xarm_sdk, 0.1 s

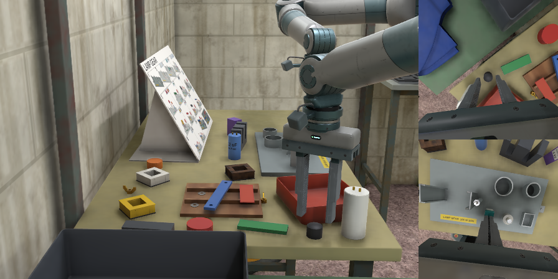R 413 -129 54, 4 -1 -100, 1 -100 1, 2. L 480 368 50, 0 0 -100, 86 -50 0, 45. Base. Camera 646 1239 454, 4 -96 -29, -100 -4 0
right.set_servo_cartesian([413.4, -129.2, 54.0, 179.2, -2.2, 0.3])
right.set_gripper_position(15)
left.set_servo_cartesian([479.6, 368.3, 49.6, 179.9, 0.2, 59.9])
left.set_gripper_position(297)
base.move(0.0, 0.0, 0.0)

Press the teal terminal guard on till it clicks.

right.set_servo_cartesian([417.0, -130.3, 52.6, 179.1, -1.8, 0.3])
right.set_gripper_position(33)
left.set_servo_cartesian([481.2, 369.3, 50.0, 179.9, 0.2, 59.9])
base.move(0.0, 0.1, 0.0)
